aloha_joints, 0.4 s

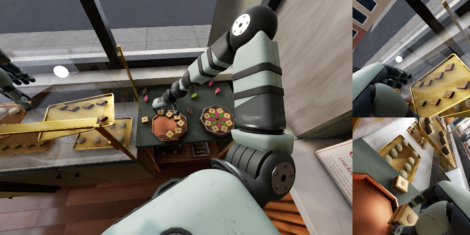R joints 129 26 13 114 -8 0 -68, 480 -148 57, 1 -1 -100, 60 80 0, 18, tips 13 17 104, 13 60 106, 6 37 58, -8 34 52. L joints 163 30 54 105 66 -26 -19, 470 166 393, 0 0 -100, -100 0 0, 81, tips 13 10 103, 18 -89 104, 3 -89 105, -11 -90 102. Torso joints 837. Base. Head -30 58. Camera 114 -35 616, 46 -26 -85, -50 -87 0
[2.849, 0.517, 0.940, 1.829, 1.156, -0.450, -0.338, 1.00, 0.013, 0.010, 0.103, 0.018, -0.089, 0.104, 0.003, -0.089, 0.105, -0.011, -0.090, 0.102, 2.254, 0.455, 0.226, 1.987, -0.132, -0.001, -1.192, 0.23, 0.013, 0.017, 0.104, 0.013, 0.060, 0.106, 0.006, 0.037, 0.058, -0.008, 0.034, 0.052, 0.837, 0.000, 0.000, 0.000, -0.522, 1.014]

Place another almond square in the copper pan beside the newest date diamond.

[2.850, 0.517, 0.940, 1.830, 1.156, -0.450, -0.338, 1.00, 0.013, 0.010, 0.103, 0.018, -0.089, 0.104, 0.003, -0.089, 0.105, -0.011, -0.090, 0.102, 2.226, 0.450, 0.207, 1.965, -0.191, -0.096, -1.343, 0.04, 0.013, 0.024, 0.104, 0.013, 0.053, 0.105, 0.005, 0.037, 0.058, -0.008, 0.034, 0.051, 0.837, 0.000, 0.000, 0.000, -0.522, 1.013]
